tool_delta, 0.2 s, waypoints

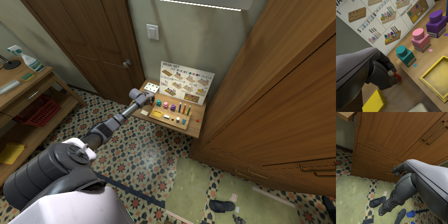R 310 772 -224, 0 100 0, 71 0 70, 96, tips 15 -12 123, 26 105 124, 5 106 125, -16 106 122, -40 102 103. L -144 793 556, 0 100 0, -57 0 -82, 11, tips 15 -32 123, 21 -59 125, 5 -58 125, -11 -40 62, -27 -38 56. Base. Head 45 60. Camera 856, 0 87 50, 100 0 0

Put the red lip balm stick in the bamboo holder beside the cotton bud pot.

R500500500499499501500t500500500i500500500r500500500 L520511460500500500489t502485495i499509497m500508496r500500497l500500498 B500500500 E499500
